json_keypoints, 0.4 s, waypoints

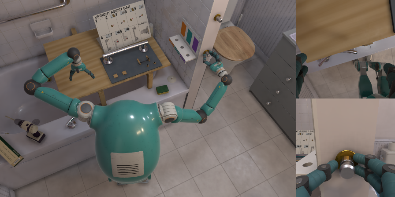R 521 -568 1019, 93 37 2, 37 -93 6, 25, tips 0 -22 146, 12 21 146, -12 21 146. L 398 292 973, 0 0 -100, 1 -100 0, 126, tips 0 75 145, 12 -74 147, -12 -74 147. Base. Camera -623 -63 2329, 52 -5 -85, -6 -100 2
{"right": {"points": [409.0, -612.1, 1016.1, 512.2, -547.0, 1017.4, 528.8, -589.0, 1020.2], "thumb": [0.0, -21.7, 145.5], "index": [11.5, 20.7, 146.4], "middle": [-11.5, 20.7, 146.3]}, "left": {"points": [397.7, 292.4, 1093.4, 398.3, 219.0, 973.7, 397.4, 365.0, 973.2], "thumb": [0.0, 75.1, 145.4], "index": [11.5, -74.0, 146.6], "middle": [-11.5, -74.0, 146.6]}, "base": [0.0, 0.0, 0.000]}

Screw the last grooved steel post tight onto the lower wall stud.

{"right": {"points": [409.2, -612.6, 1015.1, 513.3, -549.3, 1007.7, 527.9, -587.0, 1027.4], "thumb": [0.0, -21.8, 145.5], "index": [11.5, 20.9, 146.3], "middle": [-11.5, 20.8, 146.2]}, "left": {"points": [397.9, 292.5, 1092.9, 398.4, 219.0, 973.2, 397.4, 365.1, 972.7]}, "base": [-0.1, 0.0, 0.000]}
